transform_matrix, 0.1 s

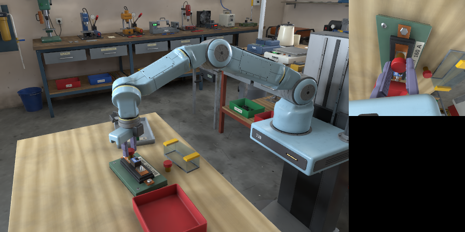R 744 -37 930, -1 0 -100, -85 -53 1, 28. Base. Camera 946 729 1399, -38 -82 -42, -90 43 -2
matrix: 0.534 -0.845 -0.008 0.744 -0.845 -0.534 0.002 -0.037 -0.006 0.006 -1.000 0.930; gripper: 0.028
base: 0.000 0.000 0.000

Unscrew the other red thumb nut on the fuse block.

matrix: 0.534 -0.845 0.001 0.744 -0.845 -0.534 0.001 -0.037 -0.001 -0.001 -1.000 0.936; gripper: 0.039
